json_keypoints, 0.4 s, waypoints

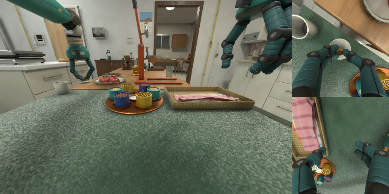R 424 -217 168, 0 0 -100, -100 0 0, 71, tips 0 -45 145, 12 44 146, -12 44 147. L 699 316 87, 14 7 -99, 49 -87 1, 8, tips 0 14 145, 12 -12 147, -12 -10 146. Base. Head 0 22. Camera 190 0 181, 93 0 -38, 0 -100 0
{"right": {"points": [423.5, -216.8, 287.9, 469.6, -217.0, 168.1, 378.3, -217.5, 167.7], "thumb": [0.0, -44.8, 145.4], "index": [11.5, 43.6, 146.4], "middle": [-11.5, 43.7, 146.5]}, "left": {"points": [681.4, 307.6, 205.5, 705.7, 304.3, 87.2, 692.0, 328.3, 86.9], "thumb": [0.0, 13.8, 145.3], "index": [11.5, -12.2, 146.5], "middle": [-11.5, -9.5, 146.1]}, "base": [0.0, 0.0, 0.000], "head": [-0.002, 0.385]}

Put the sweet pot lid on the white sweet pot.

{"right": {"points": [423.4, -216.7, 287.9, 469.8, -216.9, 168.1, 378.0, -217.4, 167.7], "thumb": [0.0, -45.1, 145.4], "index": [11.5, 43.9, 146.4], "middle": [-11.5, 44.0, 146.5]}, "left": {"points": [674.7, 354.2, 224.8, 696.9, 355.2, 106.4, 687.1, 372.6, 106.4], "thumb": [0.0, 5.5, 142.1], "index": [11.5, -4.3, 143.5], "middle": [-11.5, -3.9, 144.0]}, "base": [0.0, -0.1, 0.000], "head": [0.000, 0.383]}
